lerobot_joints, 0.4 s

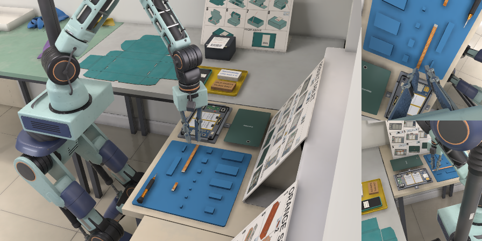R joints -49 41 -58 114 46 52 18, 468 31 835, 0 0 -100, -78 -62 0, 20. Torso joints 282. Base. Camera 889 -959 1642, -35 75 -57, 93 37 -8
{"j1.pos": -49.1, "j2.pos": 41.4, "j3.pos": -58.0, "j4.pos": 113.9, "j5.pos": 45.8, "j6.pos": 51.6, "j7.pos": 17.6, "grip.pos": 14, "t1.pos": 282.2, "forward.pos": 0.0, "left.pos": 0.0, "turn_left.pos": 0.0}

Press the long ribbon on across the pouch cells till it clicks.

{"j1.pos": -45.3, "j2.pos": 45.9, "j3.pos": -61.8, "j4.pos": 112.6, "j5.pos": 51.2, "j6.pos": 54.5, "j7.pos": 36.1, "grip.pos": 14, "t1.pos": 282.8, "forward.pos": 0.0, "left.pos": 0.0, "turn_left.pos": 0.0}
